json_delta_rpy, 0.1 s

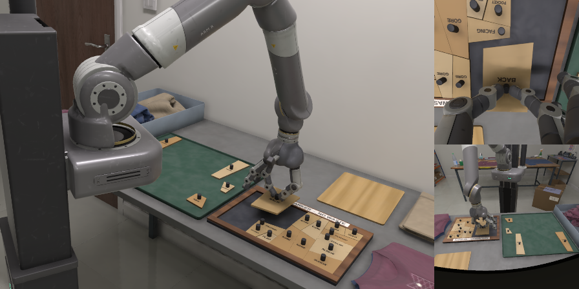R 584 15 74, -1 3 -100, -38 92 3, 7, tips 0 -17 176, 30 95 176, 0 14 178, -30 94 176. Base. Camera -195 -849 713, 49 77 -40, 86 -51 8

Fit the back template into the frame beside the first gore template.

{"arm": {"position": {"x": 0.4, "y": -6.7, "z": -6.3}, "rotation": {"roll": -0.3, "pitch": -0.1, "yaw": 0.1}, "grip": 0.00}}
